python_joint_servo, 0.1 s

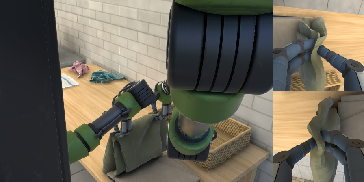R joints -16 33 66 42 -62 126, 699 56 229, 12 23 -97, -45 -86 -26, 0, tips 0 -7 142, 12 10 145, -12 10 146. L joints -26 8 104 -57 -102 -109, 519 147 230, 11 24 -96, 44 86 26, 2, tips 0 6 142, 12 -13 144, -12 -13 146. Torso joints 760. Base. Camera -245 -258 777, 84 37 -41, 41 -91 2
right.servo_j([-0.287, 0.579, 1.159, 0.729, -1.081, 2.206])
right.gripper.move(0.000)
right.move_thumb(0.000, -0.007, 0.142)
right.move_index(0.012, 0.010, 0.145)
right.move_middle(-0.012, 0.010, 0.146)
left.servo_j([-0.460, 0.142, 1.807, -0.996, -1.775, -1.901])
left.gripper.move(0.002)
left.move_thumb(0.000, 0.006, 0.142)
left.move_index(0.012, -0.013, 0.144)
left.move_middle(-0.012, -0.013, 0.146)
torso.move(0.760)
base.move(0.000, 0.000, 0.000)

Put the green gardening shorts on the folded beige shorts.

right.servo_j([-0.244, 0.508, 1.209, 0.806, -1.077, 2.136])
right.move_thumb(0.000, 0.012, 0.131)
right.move_index(0.012, -0.007, 0.137)
right.move_middle(-0.012, -0.009, 0.137)
left.servo_j([-0.534, 0.126, 1.761, -1.044, -1.788, -1.815])
left.gripper.move(0.000)
left.move_thumb(0.000, -0.015, 0.130)
left.move_index(0.012, 0.001, 0.138)
left.move_middle(-0.012, 0.006, 0.137)
